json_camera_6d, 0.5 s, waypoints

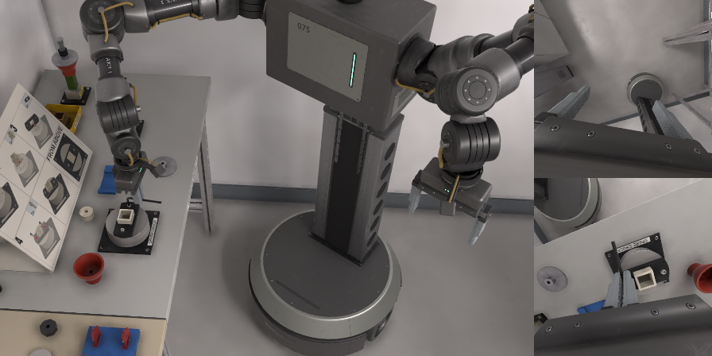R -333 51 1689, 3 69 73, -18 72 -67, 4. L 321 78 1189, 0 65 76, -80 -46 39, 110. Camera 1413, 0 -65 -76
{"right": {"position": [-0.333, 0.051, 1.689], "rotation": [0.982, 0.113, -0.150, -0.185, 0.718, -0.671], "gripper": 0.004}, "left": {"position": [0.321, 0.078, 1.189], "rotation": [-0.602, 0.603, -0.523, -0.798, -0.456, 0.393], "gripper": 0.110}}

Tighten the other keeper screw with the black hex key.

{"right": {"position": [-0.336, 0.059, 1.682], "rotation": [0.878, 0.337, -0.340, -0.478, 0.631, -0.611], "gripper": 0.000}, "left": {"position": [0.321, 0.078, 1.189], "rotation": [-0.605, 0.602, -0.522, -0.797, -0.458, 0.395], "gripper": 0.110}}
